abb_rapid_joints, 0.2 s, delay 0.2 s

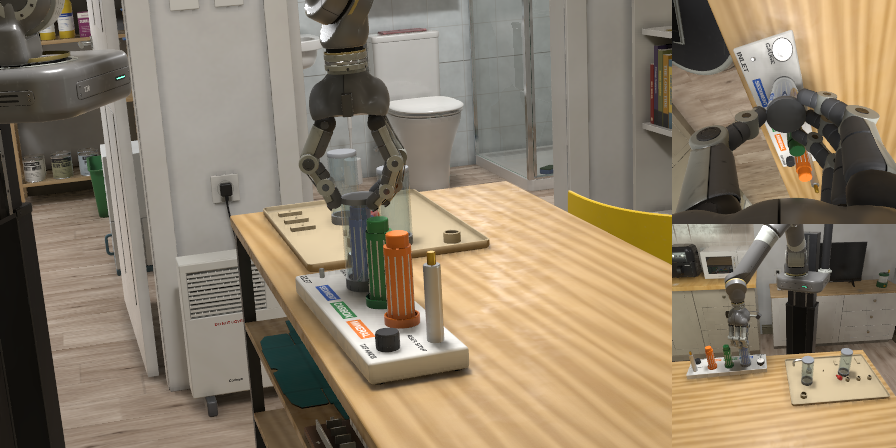R joints -18 46 -36 105 28 49 -64, 594 -91 175, 2 1 -100, 98 18 2, 49, tips 0 -35 176, 30 25 176, 0 38 178, -30 23 176. Torso joints 893. Base. Camera 951 -1618 534, -24 94 -25, 97 23 -7
MoveAbsJ [-18.1,46.4,-36.0,104.6,27.9,48.6,-63.8], vmax, fine, tool0;
g_MoveTo 49.3;
Set_thumb [0.0,-34.6,175.6];
Set_index [30.3,25.3,176.4];
Set_middle [0.0,38.0,178.4];
Set_ring [-30.3,23.1,176.1];
Set_torso [892.9];
Set_base [0.0,0.0,0.0];

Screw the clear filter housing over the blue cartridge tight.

MoveAbsJ [-28.4,53.5,-49.6,104.4,39.3,56.5,-21.4], vmax, fine, tool0;
g_MoveTo 34.8;
Set_thumb [0.0,-17.3,170.7];
Set_index [30.3,22.0,175.9];
Set_middle [0.0,21.3,175.4];
Set_ring [-30.3,23.4,175.9];
Set_base [0.1,0.0,0.0];
